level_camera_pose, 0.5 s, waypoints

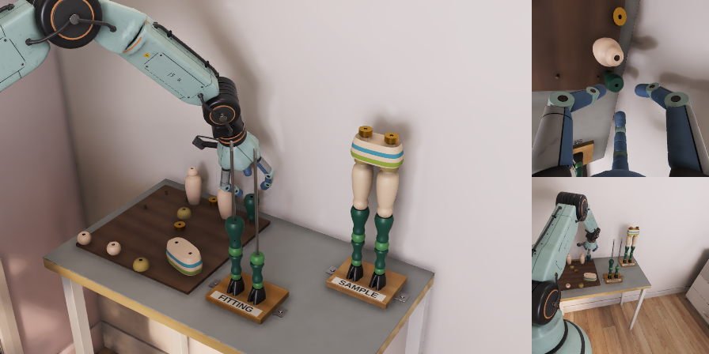R -42 769 1328, 20 91 35, 74 -38 55, 48, tips 0 -32 147, 28 16 147, -28 16 147. Camera 1620, 0 50 87, 100 1 0
R489692582520591535574462555048t500500500i500500500m500500500

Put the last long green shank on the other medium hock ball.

R490695584519590538569460560048i501501500
